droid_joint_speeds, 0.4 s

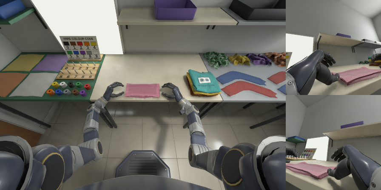R joints 29 18 -17 48 124 -68 -97, 567 -149 808, 48 81 -32, 56 0 83, 36, tips 15 21 125, 21 73 125, 4 73 125, -13 73 122, -28 75 109. L joints 17 20 4 44 114 -73 -95, 576 152 808, 47 -82 -32, -56 0 -83, 36, tips 15 -21 124, 21 -73 125, 4 -73 125, -13 -73 122, -27 -75 109. Torso joints 556. Base. Head 0 55. Camera 106 0 1406, 57 0 -82, 0 -100 0

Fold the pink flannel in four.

[0.24, -0.08, -0.07, 0.47, -0.47, 0.24, 0.62, 0.53, 0.000, -0.012, 0.000, 0.000, 0.008, 0.000, 0.000, 0.010, 0.000, 0.000, 0.010, 0.000, 0.000, 0.010, 0.000, 0.16, -0.11, -0.08, 0.52, -0.40, 0.23, 0.61, 0.52, 0.000, 0.010, 0.000, 0.000, -0.011, 0.000, 0.000, -0.010, 0.000, 0.000, -0.010, 0.000, 0.000, -0.011, 0.000, 0.000, 0.000, 0.000, 0.000, 0.00, 0.00]
